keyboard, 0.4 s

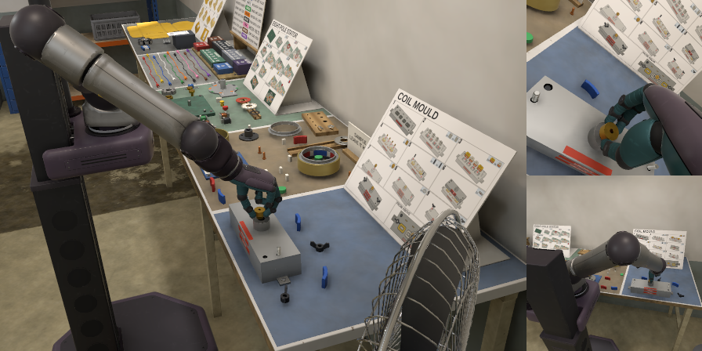R -32 609 1000, 4 100 4, 95 -5 32, 15, tips 15 32 124, 24 64 125, 5 60 124, -10 43 56, -22 42 51. Base. Camera 706, -2 46 89, 100 4 0

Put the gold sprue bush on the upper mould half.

> r3 k1 l1 x15
